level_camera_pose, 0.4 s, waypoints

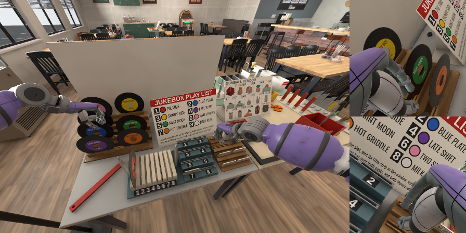R 233 500 370, -2 100 2, -31 -2 95, 14, tips 15 32 124, 21 62 126, 4 62 125, -13 62 121. L -347 381 367, 12 99 -9, -45 -2 -89, 15, tips 16 -32 124, 21 -62 125, 4 -62 125, -13 -63 121. Base. Head 6 42. Camera 640, 0 67 74, 100 0 0
R558625343498600502469498595014t500500500i500500500m500500500r500500500 L413595342512599491455498411015t500500500i500500500m500500500r500500500 B500500500 E500500

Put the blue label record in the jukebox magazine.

R578626359499600501474499597015 L399596352503600498506498400015
